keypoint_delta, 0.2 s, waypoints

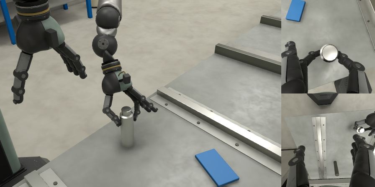R -205 334 539, 0 100 0, 67 0 74, 126, tips 0 -75 145, 23 74 147, 0 74 147, -23 74 147. L -51 565 691, 27 82 -50, -88 0 -47, 34, tips 0 28 145, 23 -90 139, 0 -24 146, -23 -90 139. Camera 665, -1 56 83, 100 1 0

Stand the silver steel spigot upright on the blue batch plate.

R500500500 L500489500512499507487499493t500469486i500502501m500546473r500502501
